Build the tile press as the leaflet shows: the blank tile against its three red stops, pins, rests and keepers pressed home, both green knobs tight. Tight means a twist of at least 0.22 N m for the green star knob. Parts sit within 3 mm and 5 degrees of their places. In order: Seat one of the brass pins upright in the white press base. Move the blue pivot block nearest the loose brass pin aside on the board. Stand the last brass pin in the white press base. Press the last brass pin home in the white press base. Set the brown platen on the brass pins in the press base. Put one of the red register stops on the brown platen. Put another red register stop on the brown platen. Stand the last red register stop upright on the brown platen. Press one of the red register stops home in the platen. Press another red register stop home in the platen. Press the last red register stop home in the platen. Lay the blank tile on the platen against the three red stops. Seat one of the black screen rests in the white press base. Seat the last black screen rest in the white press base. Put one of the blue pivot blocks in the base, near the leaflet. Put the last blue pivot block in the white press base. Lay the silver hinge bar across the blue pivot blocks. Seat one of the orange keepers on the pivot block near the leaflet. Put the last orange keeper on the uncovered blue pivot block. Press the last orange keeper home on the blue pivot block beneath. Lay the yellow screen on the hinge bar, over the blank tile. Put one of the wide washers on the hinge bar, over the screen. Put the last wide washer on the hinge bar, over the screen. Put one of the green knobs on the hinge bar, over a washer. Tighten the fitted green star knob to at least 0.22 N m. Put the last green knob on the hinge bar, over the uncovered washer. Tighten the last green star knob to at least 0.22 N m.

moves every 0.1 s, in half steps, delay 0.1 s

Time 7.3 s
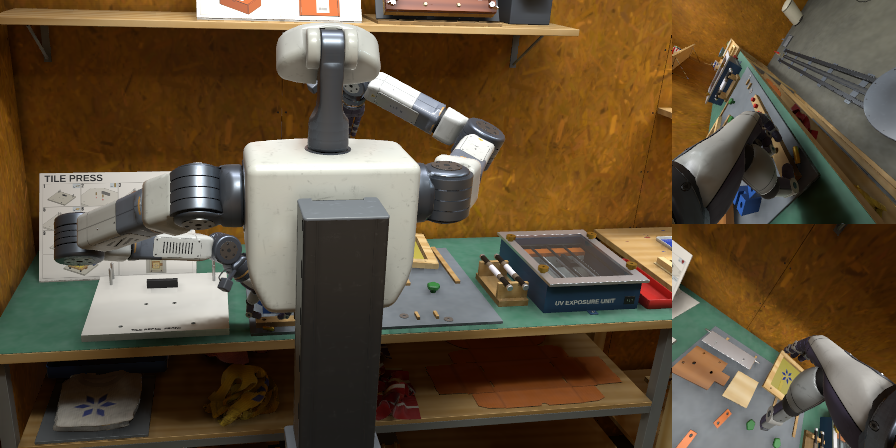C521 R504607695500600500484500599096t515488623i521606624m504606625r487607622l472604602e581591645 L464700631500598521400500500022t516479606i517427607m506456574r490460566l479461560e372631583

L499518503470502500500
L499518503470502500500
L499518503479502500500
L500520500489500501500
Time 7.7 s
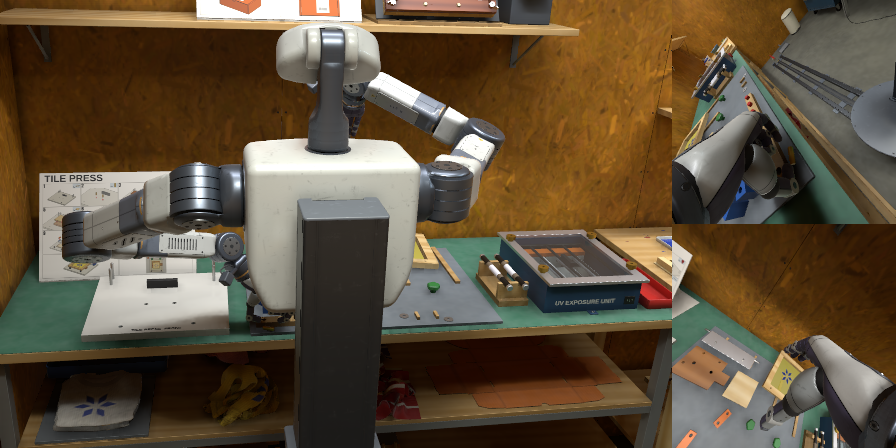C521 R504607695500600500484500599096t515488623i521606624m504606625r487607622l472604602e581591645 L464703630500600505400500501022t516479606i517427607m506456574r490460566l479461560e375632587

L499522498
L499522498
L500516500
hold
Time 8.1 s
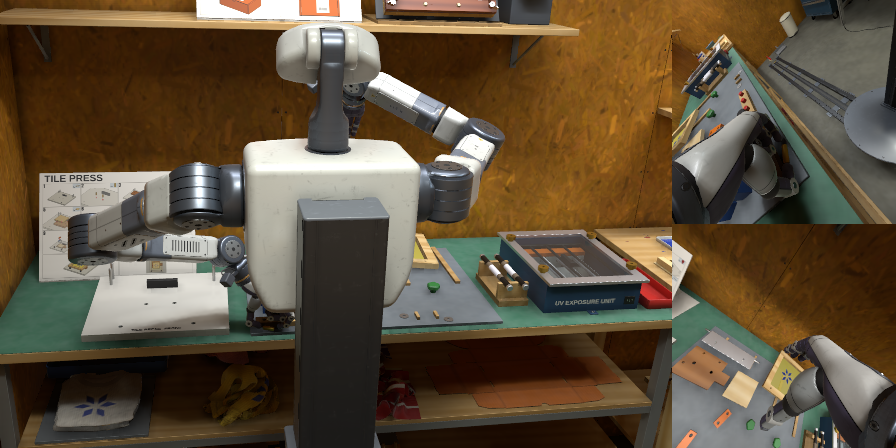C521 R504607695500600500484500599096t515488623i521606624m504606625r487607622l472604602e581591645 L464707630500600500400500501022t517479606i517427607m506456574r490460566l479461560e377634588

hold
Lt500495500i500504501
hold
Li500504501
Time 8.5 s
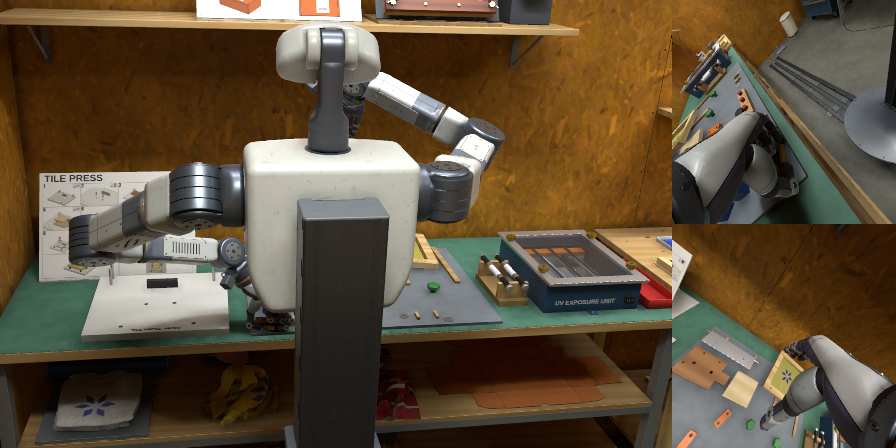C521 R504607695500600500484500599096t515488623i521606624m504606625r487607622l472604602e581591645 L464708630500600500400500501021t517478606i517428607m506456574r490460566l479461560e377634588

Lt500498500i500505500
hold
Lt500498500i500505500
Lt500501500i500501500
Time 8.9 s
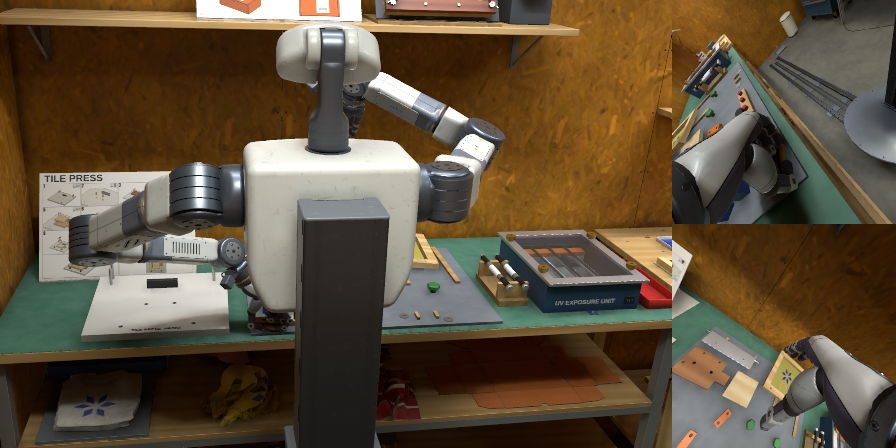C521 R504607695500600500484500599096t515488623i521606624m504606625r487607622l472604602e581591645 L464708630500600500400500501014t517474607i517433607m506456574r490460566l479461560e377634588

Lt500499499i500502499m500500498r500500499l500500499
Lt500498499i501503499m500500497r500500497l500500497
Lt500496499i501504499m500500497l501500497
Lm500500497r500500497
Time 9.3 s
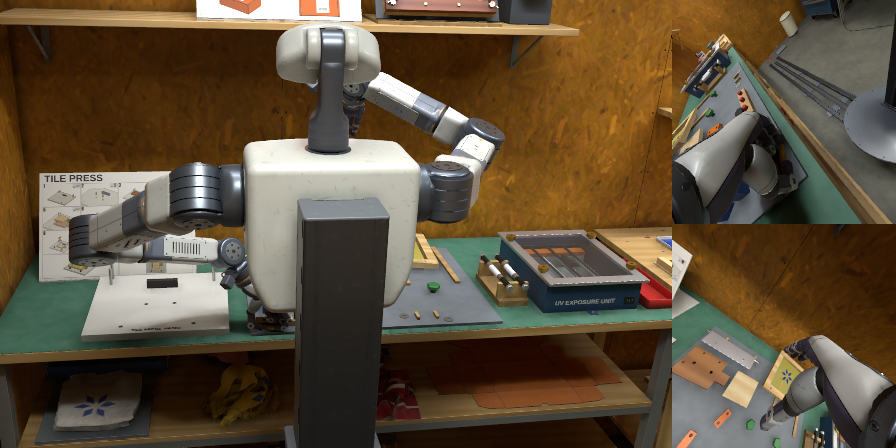C521 R504607695500600500484500599096t515488623i521606624m504606625r487607622l472604602e581591645 L464708630500600500400500501013t517474606i517434607m506456572r490460565l479461558e377634588

Lt500496499i500504499m500500497r500500497l501499498
Lm500500497l500500498
Lm500500497r500500497l500500498
L500496500m500500497l500500498
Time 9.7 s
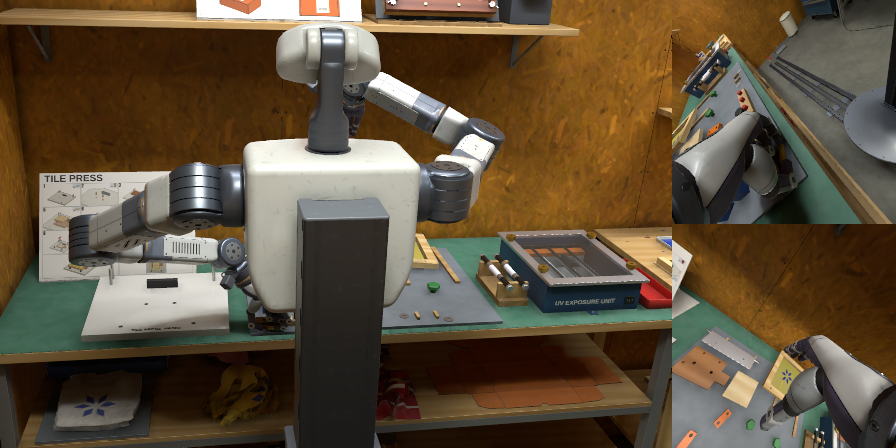C521 R504607695500600500484500599096t515488623i521606624m504606625r487607622l472604602e581591645 L464708630500600500400500501012t517473606i518435607m506456569r490460561l479460555e377634588

L501490502
L501482502i501504499m500499498r500499498l500499498e496488505
L501474502i500502500r500499499l500499499e494482506
L484468513499502498500i500503500r500498500l500499500
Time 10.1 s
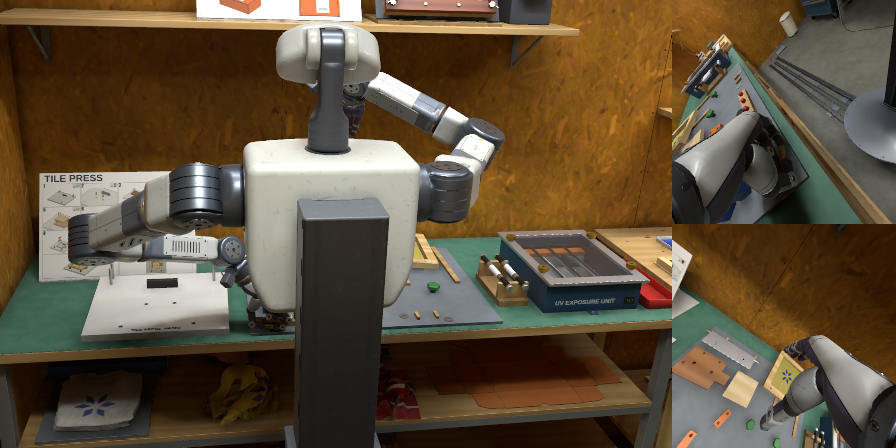C521 R504607695500600500484500599096t515488623i521606624m504606625r487607622l472604602e581591645 L464706630499600500400499501010t518472606i518437607m506456566r490460559l479460553e377633588

L458466531499504498500t499497499r499498500
L430470551500506500500t500497499i500503499
L416478560500508500500t500497501i500503501m500501509r500501508l501502507
L437490544t500496501i500504501r500502508
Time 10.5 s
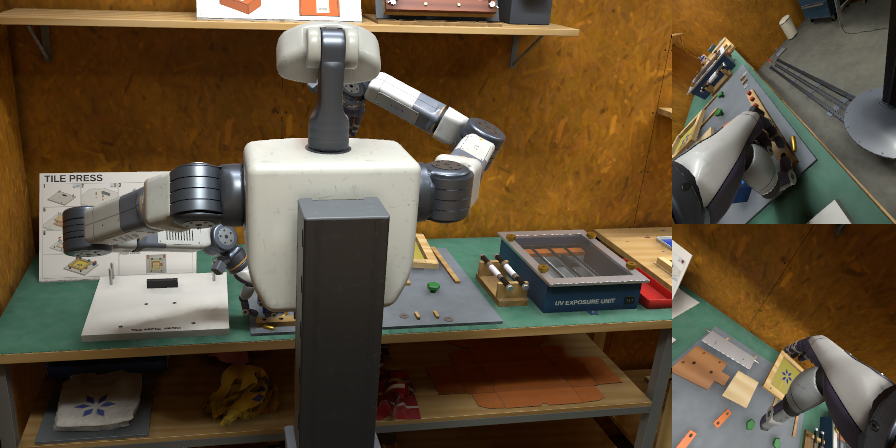C521 R504607695500600500484500599096t515488623i521606624m504606625r487607622l472604602e581590645 L457700635500600500400500503006t517469605i518440607m506455565r490458558l478459553e374629588

L472496519
L496500502t500497500i501505500l500500501
Lt500497500i501505500m500500501
Li501505500
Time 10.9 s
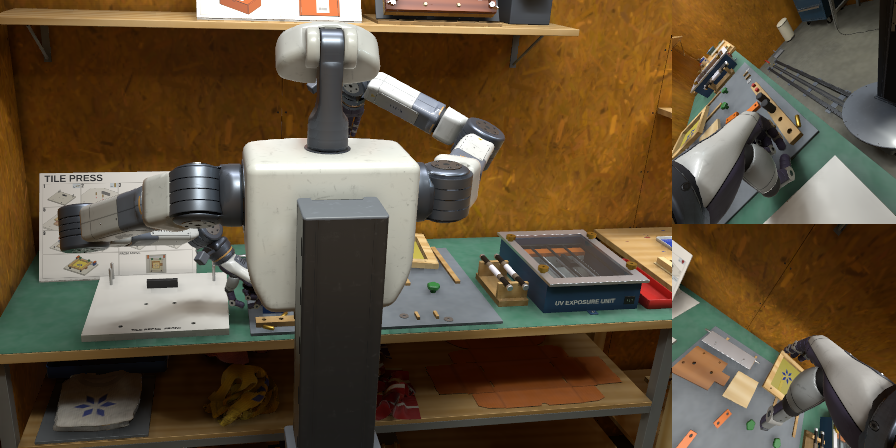C521 R504607695500600500484500599096t515488623i521606624m504606625r487607622l472604602e581590645 L449698641500600500400500506000t518465606i519444608m506457574r490460566l479461560e373627588

L500500500t500501500i500500499
Lt500504500i499496500
L500496500t499510502i498488500
L500494500t499512501i497482501
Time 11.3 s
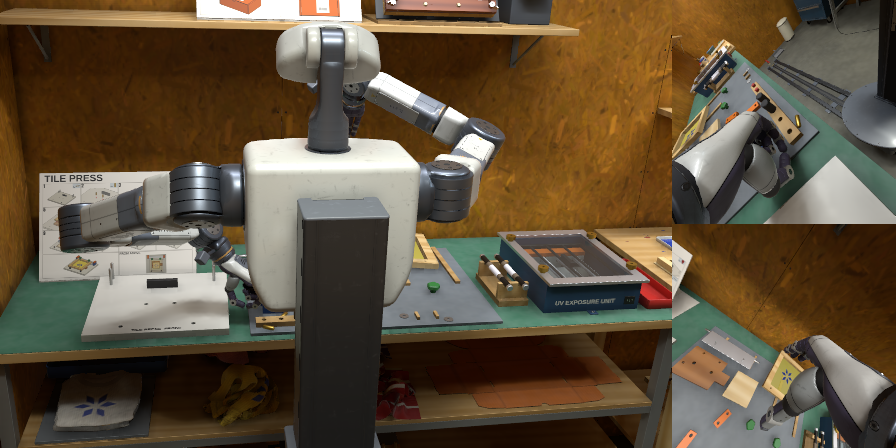C521 R504607695500600500484500599096t515488623i521606624m504606625r487607622l472604602e581590645 L449698641500600500400500506000t518464606i519446607m506457574r490460566l479461560e373627588

L500490500t499512500i498484500
L500488500
L500486500
L500490500
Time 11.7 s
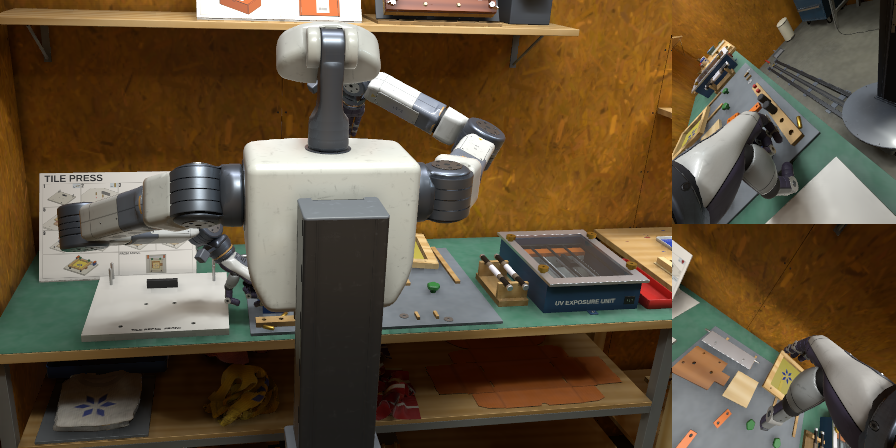C521 R504607695500600500484500599096t515488623i521606624m504606625r487607622l472604602e581590645 L449697641500600500400500506020t516478607i517428608m506457574r490460566l479461560e373626588

hold
hold
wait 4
L500488500
L500476500
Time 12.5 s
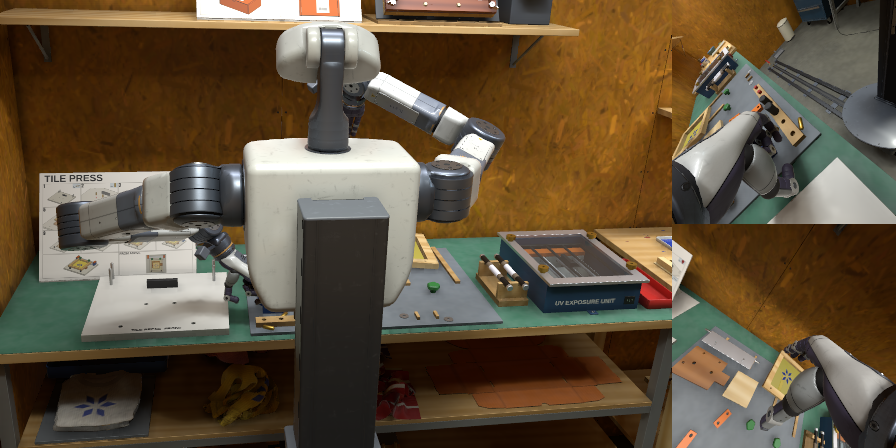C521 R504607695500600500484500599096t515488623i521606624m504606625r487607622l472604602e581590645 L449695641500600500400500506022t517479607i517427608m506457574r490460566l479461560e373626588

L500468500
L500470500
L500480500
L500490500
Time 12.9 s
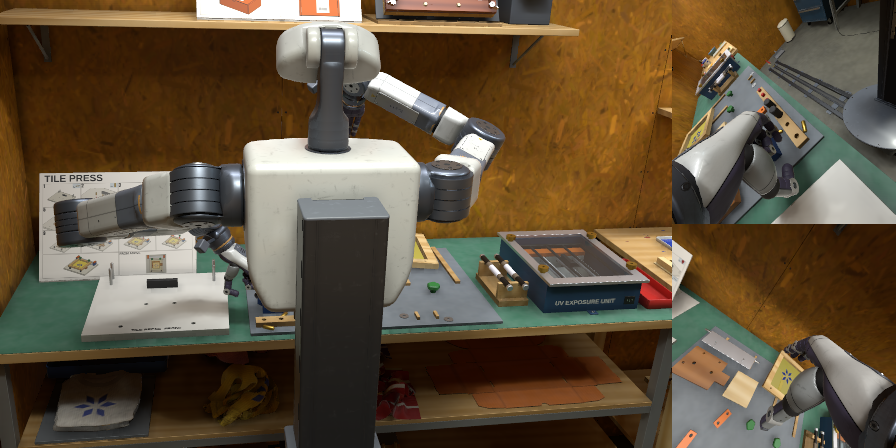C521 R504607695500600500484500599096t515488623i521606624m504606625r487607622l472604602e581590645 L449690641500600500400500506022t517479607i517427608m506457574r490460566l479461560e372624587

hold
hold
hold
B500498500
B500490500
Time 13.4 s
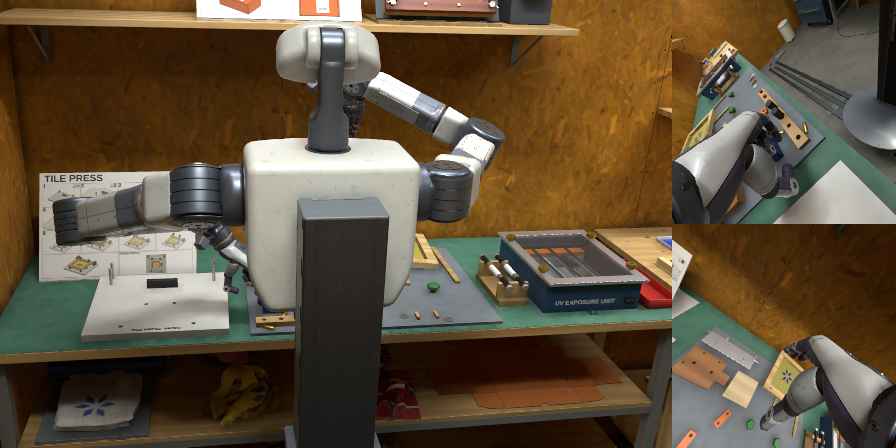C521 R504607695500600500484500599096t515488623i521606624m504606625r487607622l472604602e581590645 L449689641500600500400500506022t517479607i517427608m506457574r490460566l479461560e371624587

B500479500
B500468500
B500458500
B500449500
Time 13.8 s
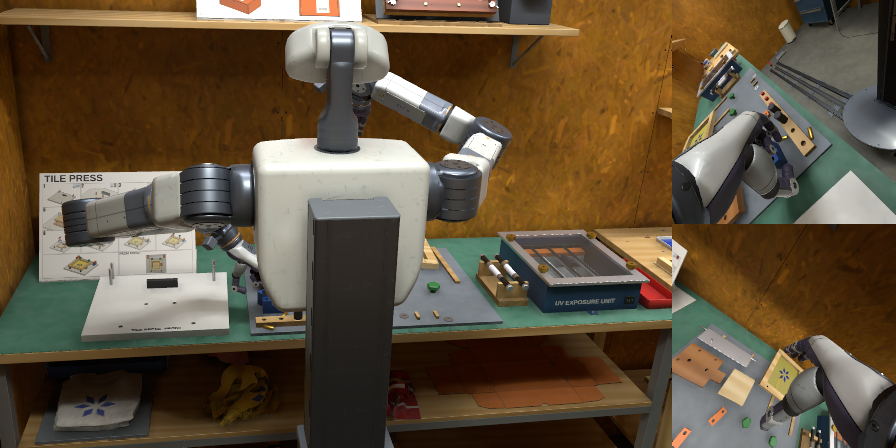C521 R510607696501600500484500599096t515488623i521606624m504606625r487607622l472604602e589590646 L456689642501600500400501506022t517479607i517427608m506457574r490460566l479461560e379624589

B500442501
B500437501
B500433500
B500432500
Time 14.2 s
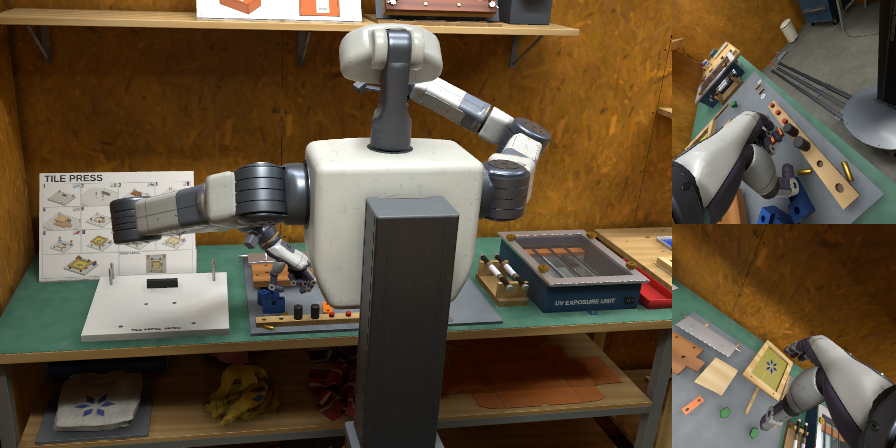C521 R534607700500600500483500599096t515488623i521606624m504606625r487607622l472604602e612590650 L480689646500600500400500506022t517479607i517427608m506457574r490460566l479461560e402624592

B500432500
B500434500
B500437500
B500443501
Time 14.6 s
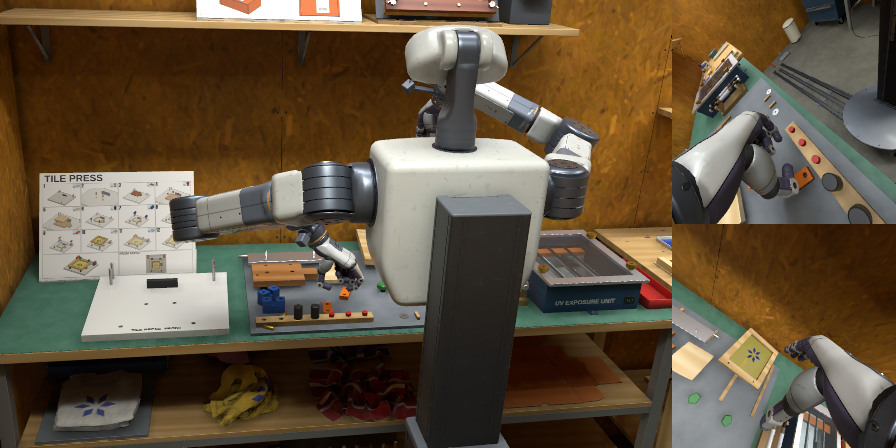C521 R564607705500600500483500599096t515488623i521606624m504606625r487607622l472604602e641590655 L509689651500600500400500506022t517479607i517427608m506457574r490460566l479461560e431624597

B500450501
B500458500
B499468500
B499479500
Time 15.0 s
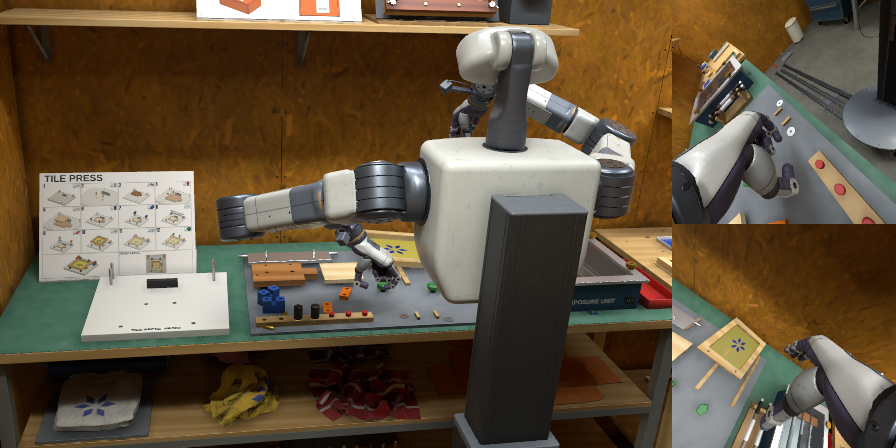C521 R585607708500600500483500599096t515488623i521606624m504606625r487607622l472604602e662590658 L531689654500600500400500506022t517479607i517427608m506457574r490460566l479461560e453624601

B500489500
hold
hold
hold
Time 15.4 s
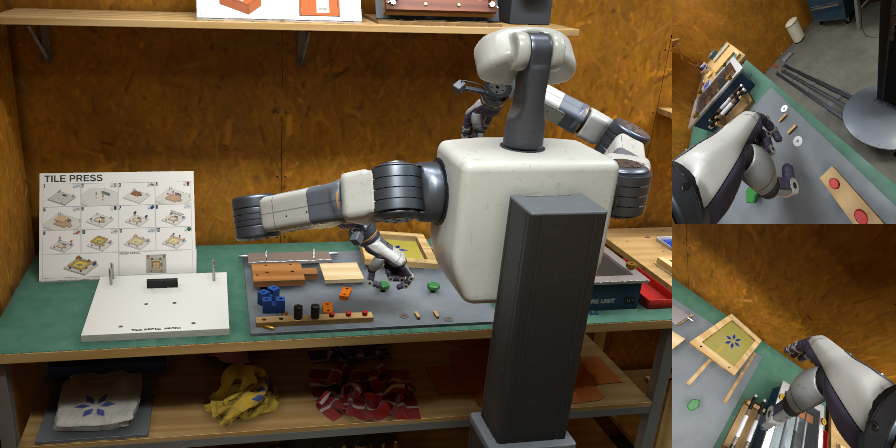C521 R591607709500600500483500599096t515488623i521606624m504606625r487607622l472604602e668590659 L537689655500600500400500506022t516479607i517427608m506457574r490460566l479461560e459624602

hold
hold
hold
hold
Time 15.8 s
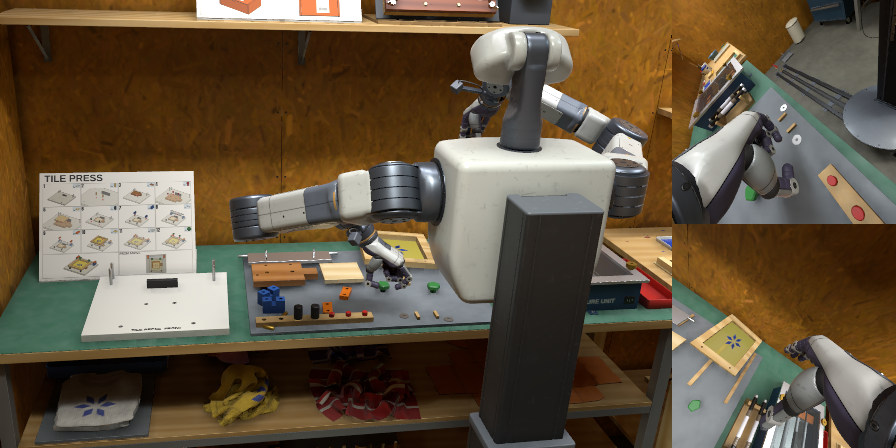C521 R591607709500600500483500599096t515488623i521606624m504606625r487607622l472604602e668590659 L536689655500600500400500506022t517479607i517427608m506457574r490460566l479461560e458624601

hold
hold
hold
hold
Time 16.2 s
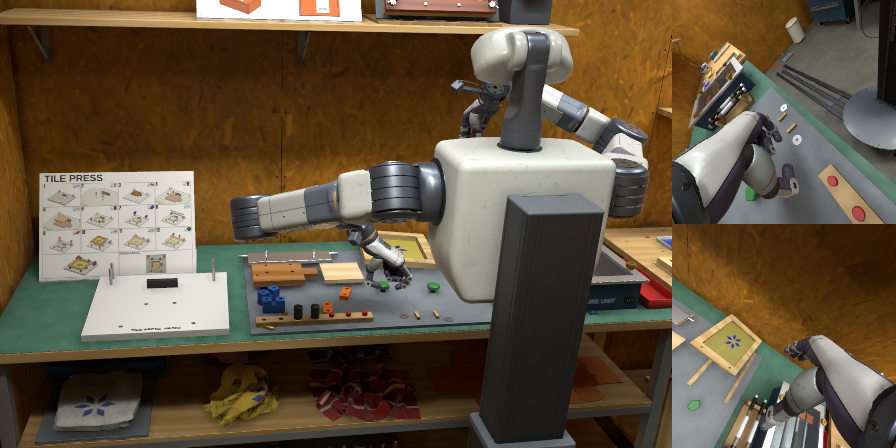C521 R590607709500600500483500599096t515488623i521606624m504606625r487607622l472604602e668590659 L536689655500600500400500506022t516479607i517427608m506457574r490460566l479461560e459624601

Lt500501502i499498503
Lt501507510i498490512
Lt501518516i498478516
Lt499528514i500473511
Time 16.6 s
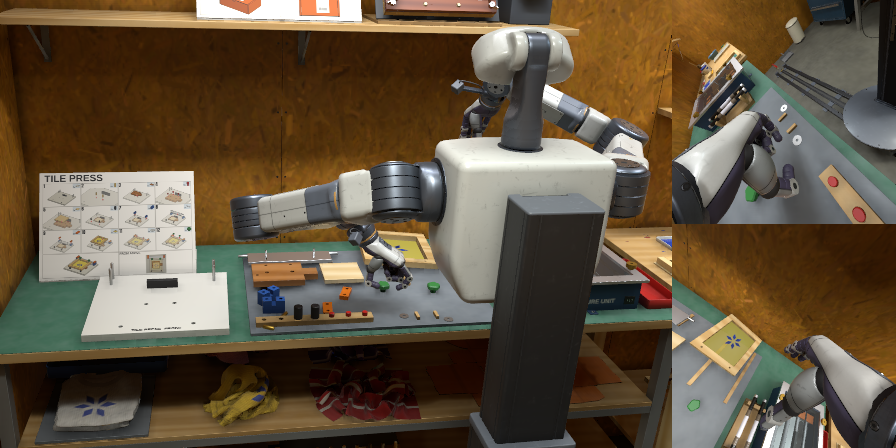C521 R591607709500600500483500599096t515488623i521606624m504606625r487607622l472604602e668590659 L536689655500600500400500506026t517481610i515423613m506457574r490460566l479461560e459624601

Lt500525507i501483505
Lt499514501i501490500
Lt498506499
Lt498502499
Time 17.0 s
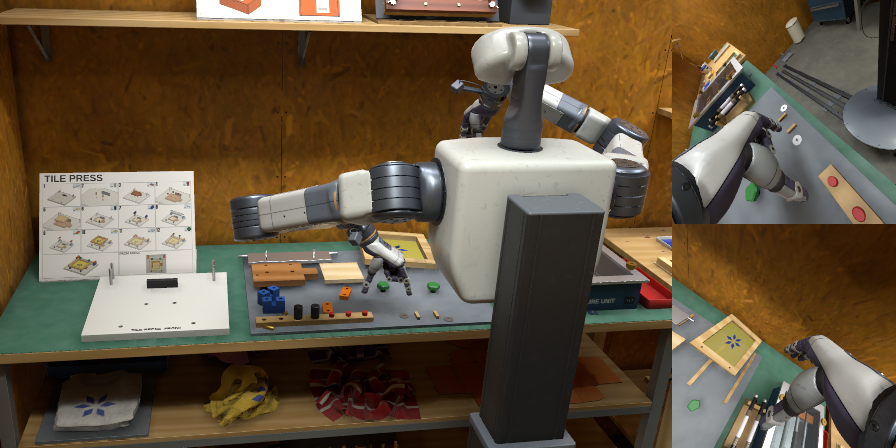C521 R591607709500600500483500599096t515488623i521606624m504606625r487607622l472604602e668590659 L536689655500600500400500506068t517510624i515396624m506457574r490460566l479461560e459624601

Lt499497501i500502501
L486496494t500485501i500511501
L463492486500498500500t500485501i500511501
L435490476500494500500t500488500i500513500
L415492468500492500500t500491499i500513500
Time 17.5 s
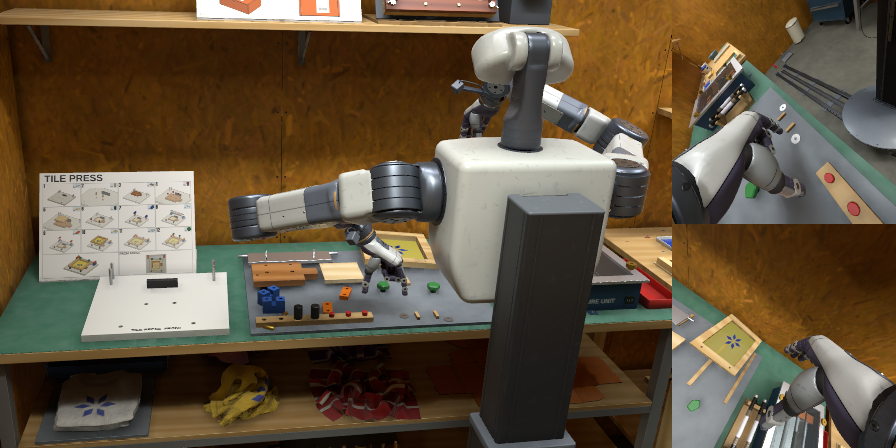C521 R591607709500600500483500599096t515488623i521606624m504606625r487607622l472604602e668590659 L533688654500600500400500505053t515499625i515405625m506457574r490460566l479461560e457623599

L401496462500492500500t500487500i500513500
L397498459500492500500t500486500i500513500
L395500460500492500500t500498500i500501500
L398500461500492500500t500496500i500505500m500500499r500500498l500500499
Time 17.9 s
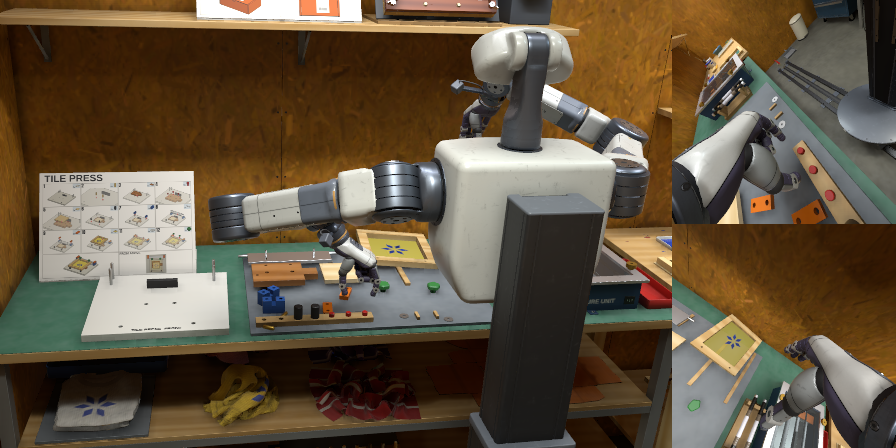C521 R590607709500600500483500599096t515488623i521606624m504606625r487607622l472604602e668590659 L515687647500600500400500500032t515486625i515420625m506457574r490460566l479461560e449618585

L395504460498492501500i500505500m499500500r501500500l501500500e476458433
L395506460498492501500t500497500i500505500m500500501r501500500l501500500
L395508460500492500500t500496500i500504500m500500501r500500501l500500501
L395510460500492500500i500503500m501500500r499500500l499500500
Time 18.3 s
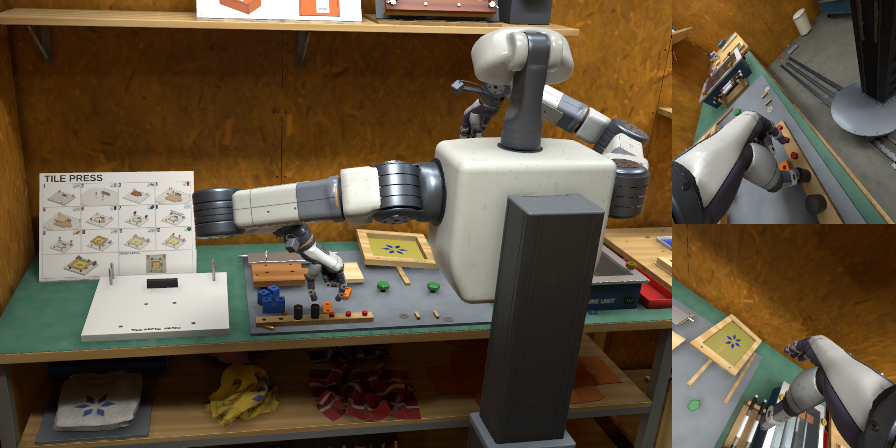C521 R591607709500600500483500599096t515488623i521606624m504606625r487607622l472604602e668590659 L495688640500600500400500494026t515482624i515425625m506457574r491460566l479461559e444610571

L398512461500492500500t500499500i500501500
L398514461498492501500t500498500i500503500l501500500
L399520463498492501500t500499500i499500500m499500500l501500500
L404524465500492500500
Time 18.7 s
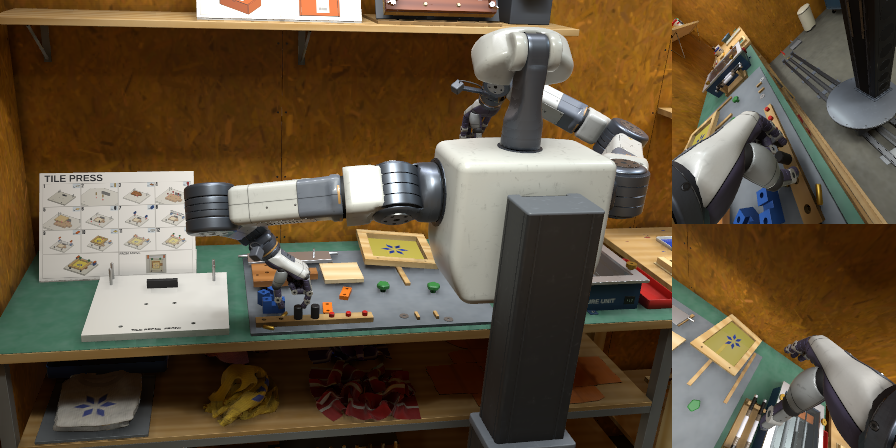C521 R591607709500600500483500599096t515488623i521606624m504606625r487607622l472604602e668590659 L475690632500600500401500489023t515480625i515428625m507457574r490460566l478461559e443605562

L423524470500494500500i500499500
L440522477500494500500
L468514487
hold
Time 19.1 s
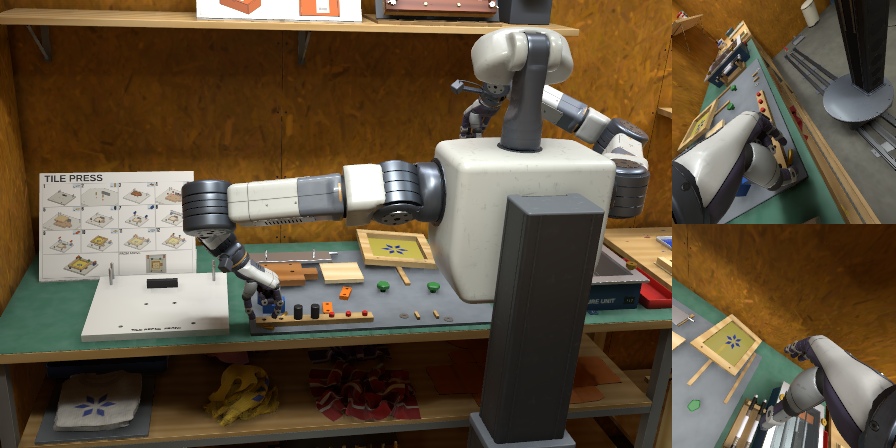C521 R591607709500600500483500599096t515488623i521606624m504606625r487607622l472604602e668590659 L460694626501600500401501484022t515479625i515428625m506457574r490460566l479461560e442603558

hold
L500500500
hold
hold
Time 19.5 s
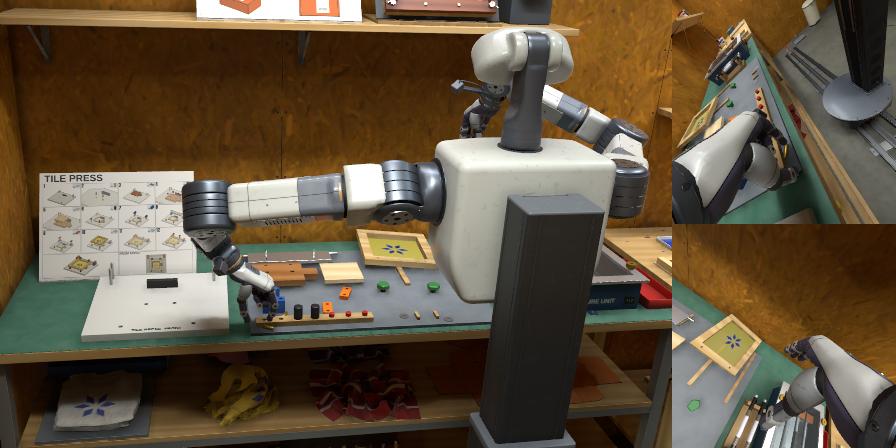C521 R591607709500600500483500599096t515488623i521606624m504606625r487607622l472604602e668590659 L458695625500600500401500484022t515479625i515427625m506457574r490460566l479461560e442603558

hold
L501514502499500503500
L501526502
L501530502
L500526500
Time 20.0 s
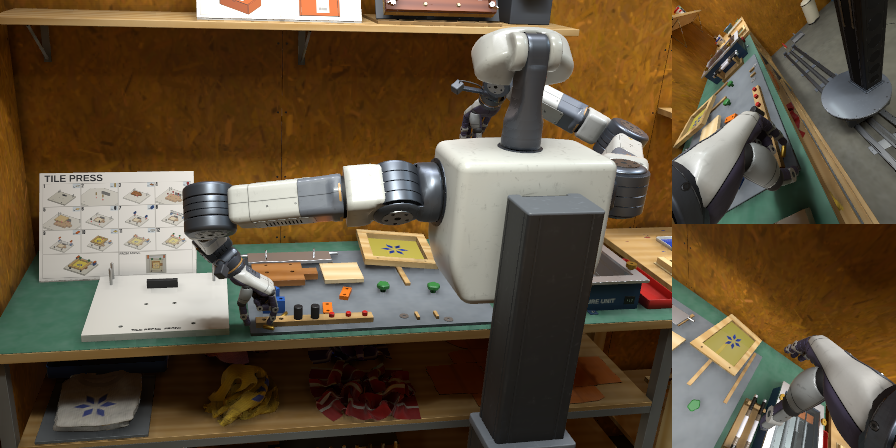C521 R591607709500600500483500599096t515488623i521606624m504606625r487607622l472604602e668590659 L458698625499600500401499484022t515479625i515427625m506457574r490460566l479461560e443605559

L500522500
L500520500
L503512505
L508506511
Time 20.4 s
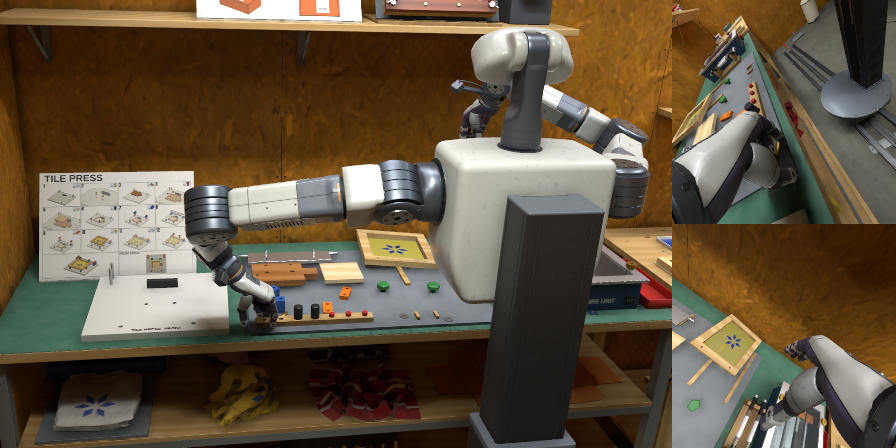C521 R591607709500600500483500599096t515488623i521606624m504606625r487607622l472604602e668590659 L458702626499600500401499484022t515479625i515427625m506457574r490460566l479461560e443607561

L509502513
L510500511
L506500508
L506500506
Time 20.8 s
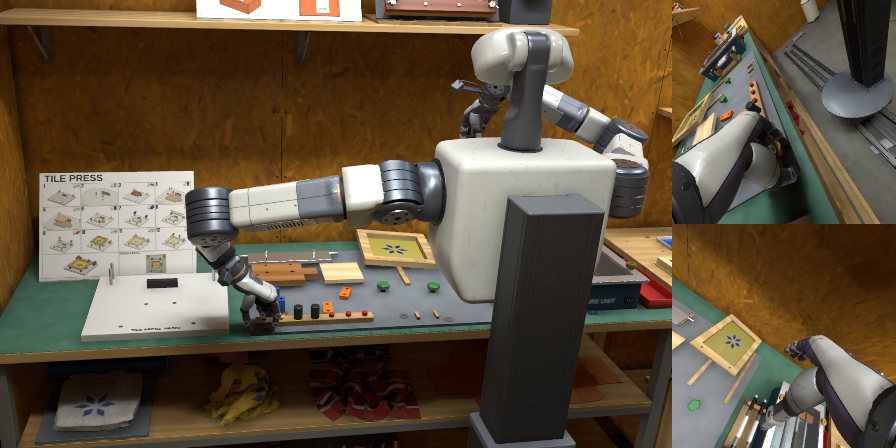C521 R591607709500600500483500599096t515488623i521606624m504606625r487607622l472604602e668590659 L460703628499600500401499484021t515479625i515428625m506457574r490460566l479461560e443608562

L504496503
L502490499i499499500
L491484505
L484482513
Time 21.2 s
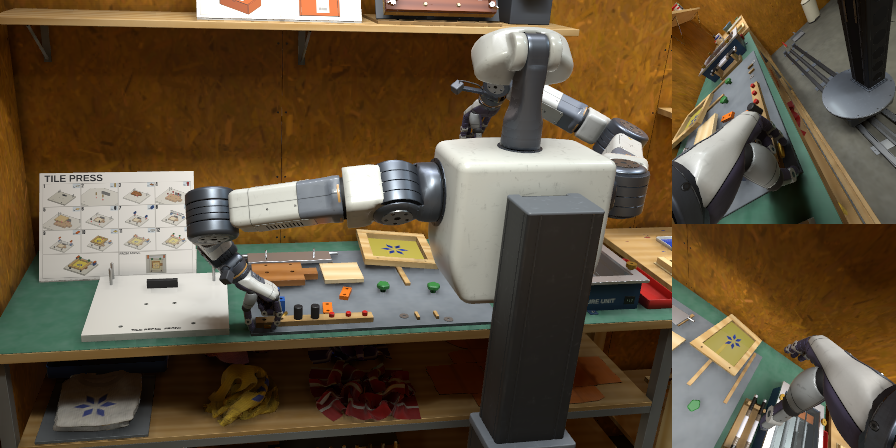C521 R591607709500600500483500599096t515488623i521606624m504606625r487607622l472604602e668590659 L460702628499600500401499484022t515479625i515427625m506457574r490460566l479461560e443608562

L487492514
L494504510
L500508500
L501504493
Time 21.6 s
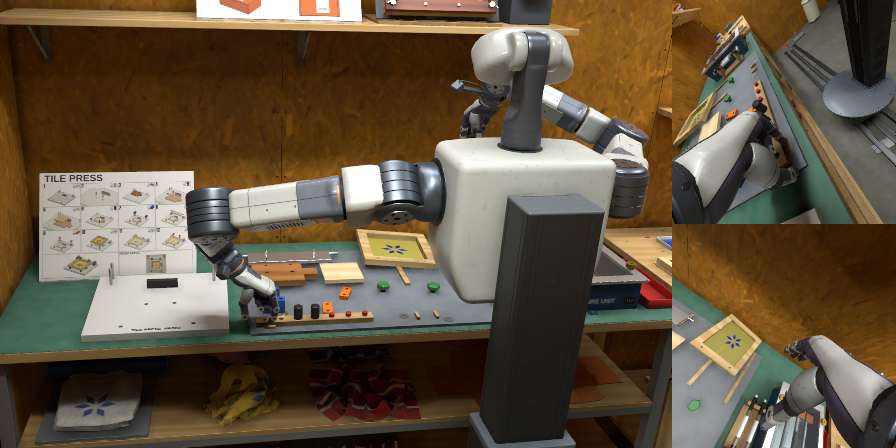C521 R591607709500600500483500599096t515488623i521606624m504606625r487607622l472604602e668590659 L458700630499600500401499484022t515479625i515427625m506457574r490460566l479461560e443609563

L501504488
L501504488
L501506488
L502506490
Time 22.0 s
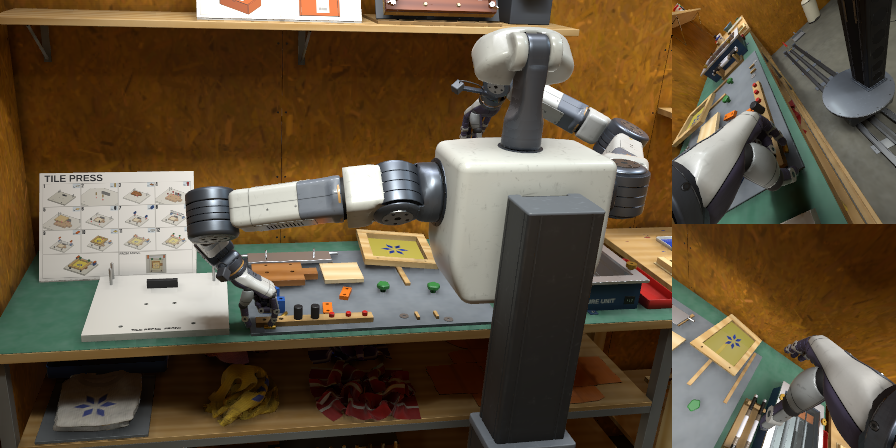C521 R591607709500600500483500599096t515488623i521606624m504606625r487607622l472604602e668590659 L458701628499600500401499484022t515479625i515427625m506457574r490460566l479461560e443608562

L501502493i501500501
L502496499
L510488506
L521482514
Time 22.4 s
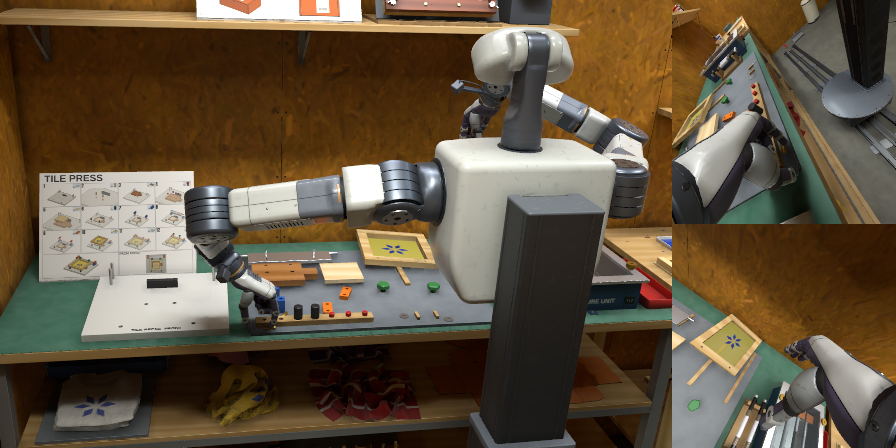C521 R591607709500600500483500599096t515488623i521606624m504606625r487607622l472604602e668590659 L459700627499600500401499484022t515479625i516427626m506457574r490460566l479461560e443607561

L530484518i499500499
L532492517
L523498513
hold
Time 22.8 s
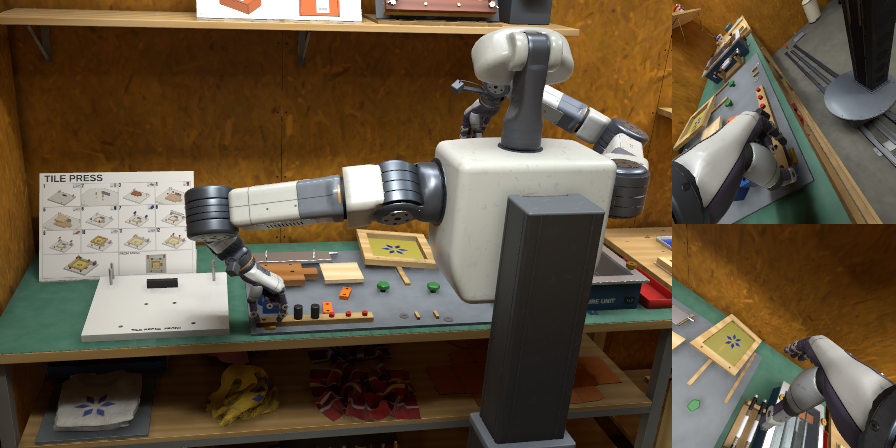C521 R591607709500600500483500599096t515488623i521606624m504606625r487607622l472604602e668590659 L464698630499600500401499484022t515479625i515427625m506457574r490460566l479461560e443607562

hold
hold
hold
L501504497502508499500e499498512
L501508497501514497500e501502511
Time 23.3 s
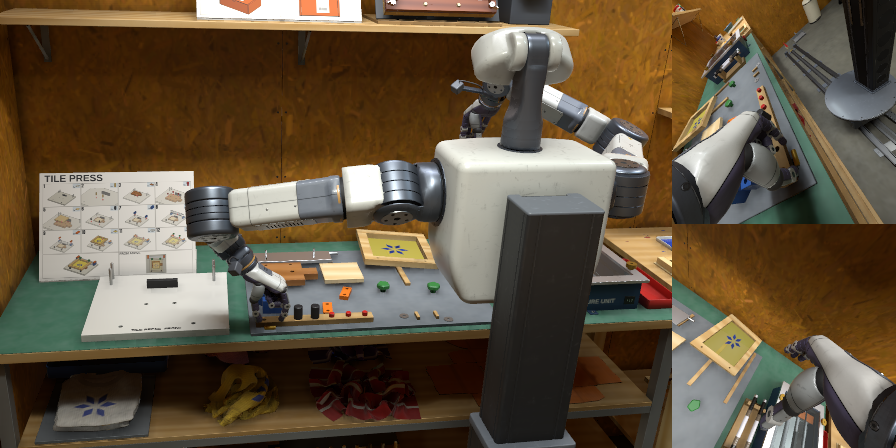C521 R591607709500600500483500599096t515488623i521606624m504606625r487607622l472604602e668590659 L464698631499600500401499484022t515479625i515427625m506457574r490460566l479461560e443608562

L499514498501514497500e502506512
L499518498
L499520498
L500520500
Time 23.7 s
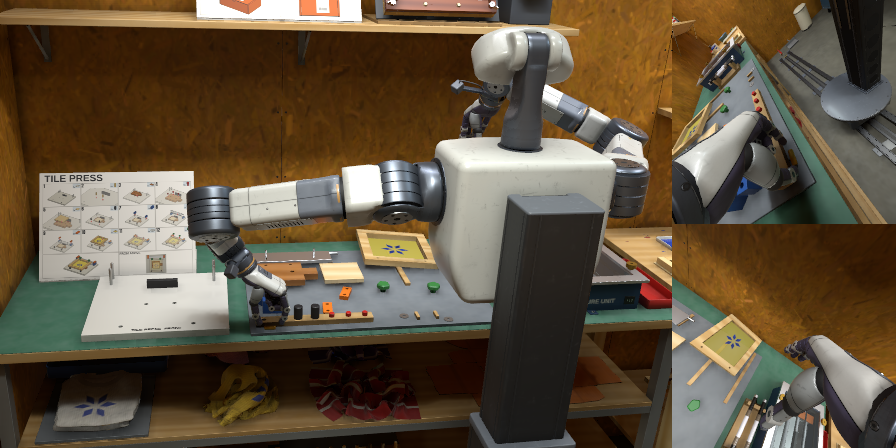C521 R591607709500600500483500599096t515488623i521606624m504606625r487607622l472604602e668590659 L464700631501600500400501491022t515479625i515427625m506457574r490460566l479461560e443608564

hold
hold
hold
Lt500495500i500504500
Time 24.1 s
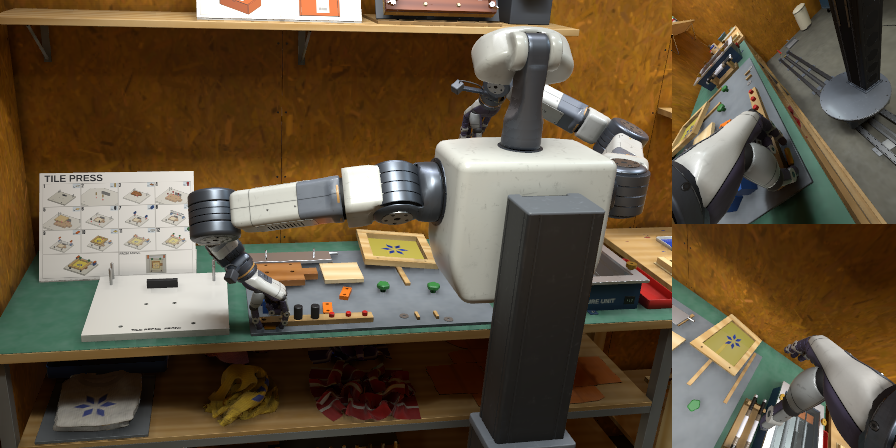C521 R591607709500600500483500599096t515488623i521606624m504606625r487607622l472604602e668590659 L465703630501600500400501491022t515479625i515427625m506457574r490460566l479461560e444610565

hold
Lt500495500i500504500
Lt500495500i500504500
Lt500495500i500504500
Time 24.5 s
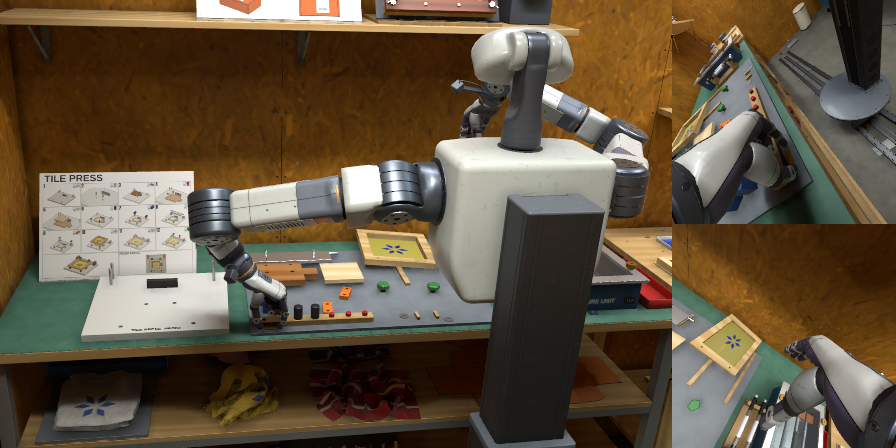C521 R591607709500600500483500599096t515488623i521606624m504606625r487607622l472604602e668590659 L464703630500600500400501491016t515475625i515430625m506457574r490460566l479461560e444610565

Lt500495500i500504500
Lt500497500i500505500
Lt500496499i500504499
Lt500492497i501507498m501500497r500500497l500500498
Ll501500497
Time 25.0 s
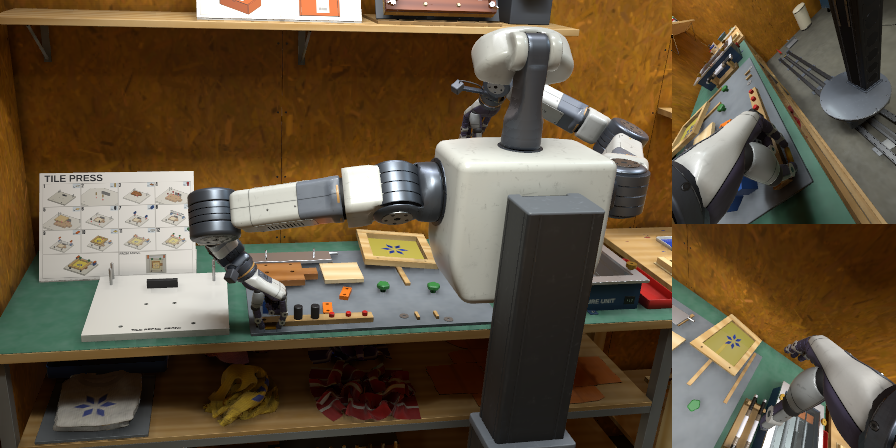C521 R591607709500600500483500599096t515488623i521606624m504606625r487607622l472604602e668590659 L464703630500600500400501491013t515473625i515433626m506457574r490460566l479461559e444610565

L500502500t501491498i501508498m500500497r500500497
Lm500500497r500500497l501499497
Lm500500497
Lm500500497r500500497l500500498
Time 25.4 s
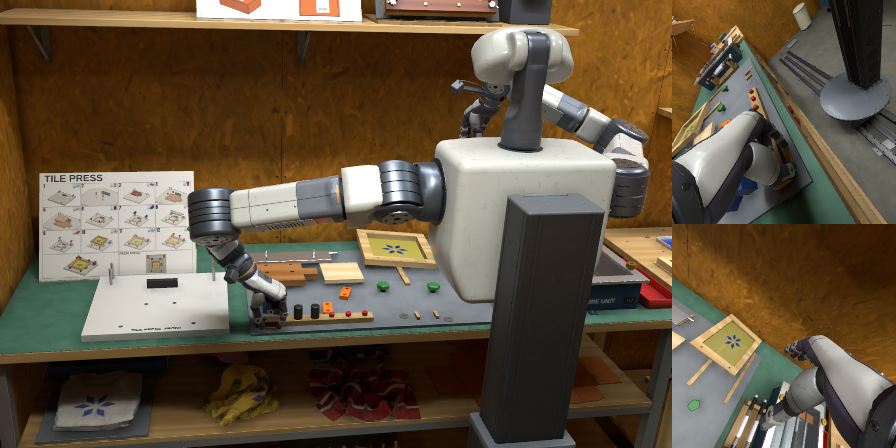C521 R591607709500600500483500599096t515488623i521606624m504606625r487607622l472604602e668590659 L464703630501600500400501491012t515472624i515433625m506457570r490460562l479461556e444610565

Lm500500497r500499497l500500498
hold
L500498500m500499498l500499498
L500490500
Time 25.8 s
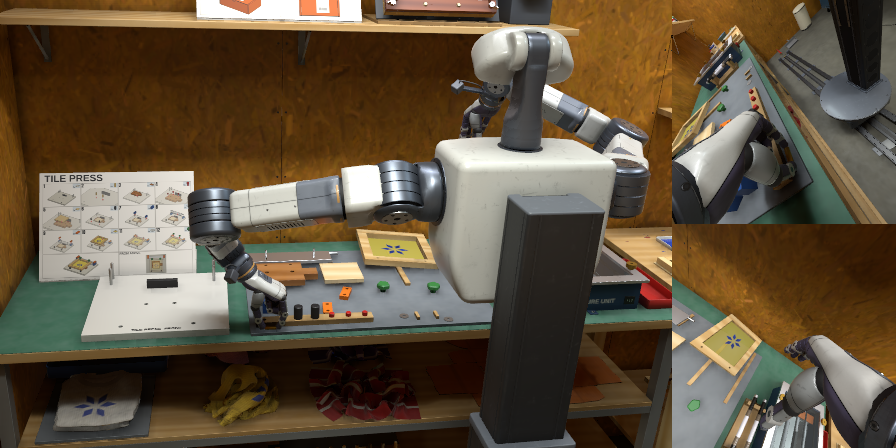C521 R591607709500600500483500599096t515488623i521606624m504606625r487607622l472604602e668590659 L464703630500600500400501491012t515472624i515433625m507457566r490459559l479460553e444610565

L500480500m500499498r500499499l500499499
L500472500
L488472499500494500500
L464474501500484500500
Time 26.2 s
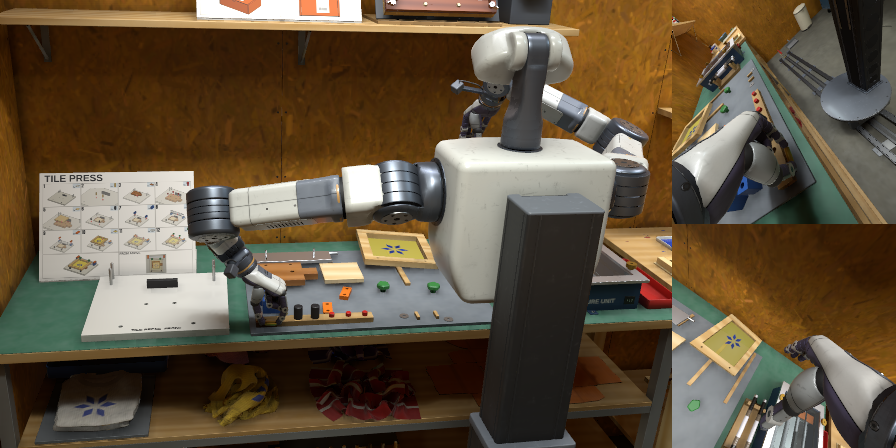C521 R591607709500600500483500599096t515488623i521606624m504606625r487607622l472604602e668590659 L464699630501600500400501491012t515472624i515433625m507455564r490458558l478459552e443608564

L438478499500472500500
L420480499500464500500
L412484497500460500500
L410488498500460500500
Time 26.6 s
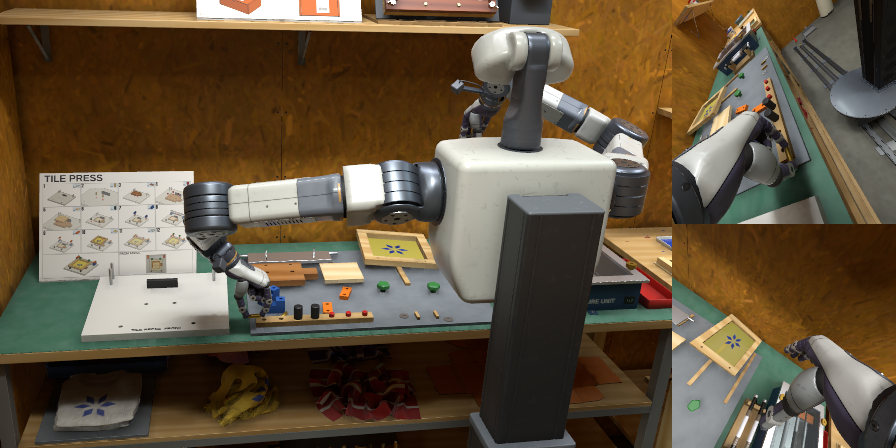C521 R591607709500600500483500599096t515488623i521606624m504606625r487607622l472604602e668590659 L452695630500600500404501472012t515472624i515433625m507455564r490458558l478459552e443605560

L410494498500460500500
L410496498500462500500
L409498498500462500500
L409500498500460500500
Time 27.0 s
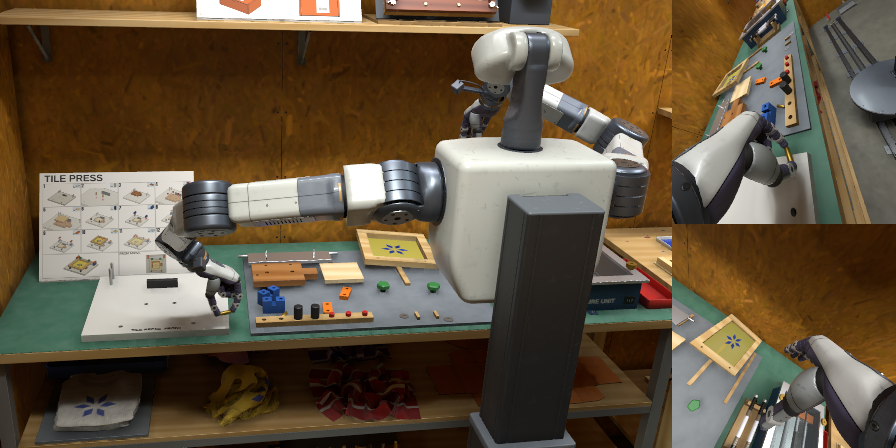C521 R591607709500600500483500599096t515488623i521606624m504606625r487607622l472604602e668590659 L435693630501600500415501448012t515472624i515433625m507455564r490458558l478459552e442604558

L410504500499460503500
L409506498499460503500
L413508498501462502500
L418512498500464500500
